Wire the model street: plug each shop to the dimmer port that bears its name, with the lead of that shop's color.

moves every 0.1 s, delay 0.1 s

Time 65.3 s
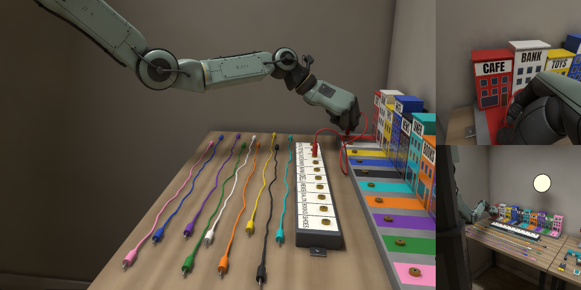C516 R593569530541584535570495429000t521545648i522569650m508554576r487552568e464525503

hold
hold
R499517500
R499518500
hold
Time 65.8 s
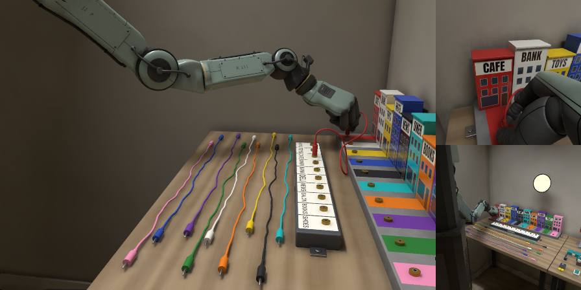C516 R592569530541584535570496429000t522545648i522570650m508554576r487552567e464525503

R499510501
hold
hold
R500503501
R500497501
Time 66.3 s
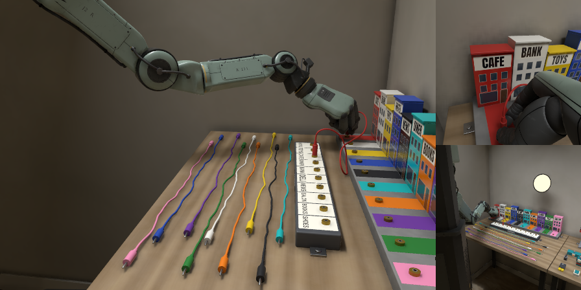C516 R592571529541584535570496429000t522546648i522569650m508554576r487552567e463525503

R501497501
Rt502523491i504477491m500500499
R500497501t501516495i502485495r500500499
Rt501511496i502489496
hold
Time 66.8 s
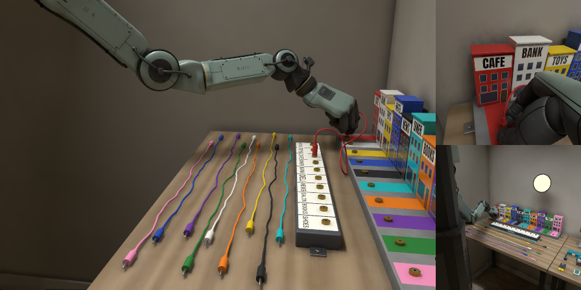C516 R592571529539585535570497429000t520545648i522570650m508554575r487552567e464525503

Rt501511496i502488496
R500498500t501506498i501494498
R500499500t500501500i499500500
Rt501500500i500501500
Rt500499500
R500498500i500501500
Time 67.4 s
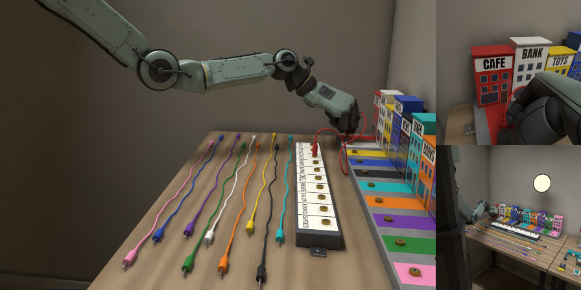C516 R592570530540585535570496429001t520543649i521572650m508554575r487552567e464525503

R502495499
R502494499t500497500i499503500
Ri500502500
Ri500501500
R500501500t501499500m500500502r500499502
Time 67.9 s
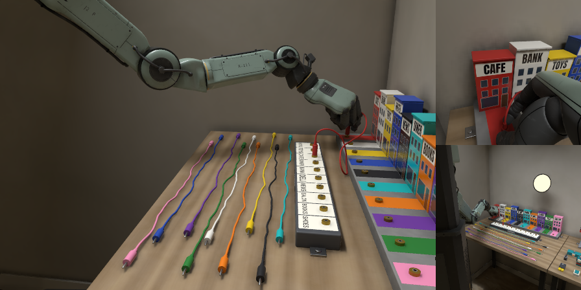C516 R593568530540585535570496429005t520540649i521574650m508554575r487552567e464524503

Rt500499500m500497505r500498506
R500500500t500503500i500497500m500499514r500497513
R500499500t499504500i500495500
Rt500504500
Rt500499500i501495500
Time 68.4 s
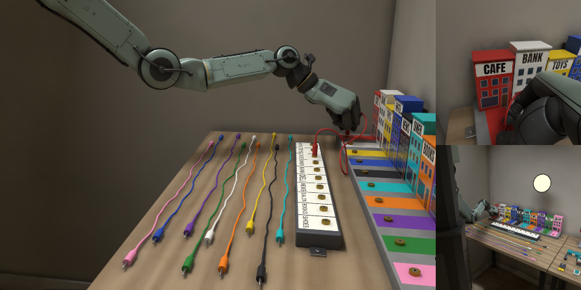C516 R593568530540585535570496429001t519541649i521571650m508552588r487548579e464524503

hold
Rt501511497i502490497m500500499r500500499
R500501500t502522493i503481492m500499496r500500496
R500501500t503530489i504475488
Rm500500496r500500496
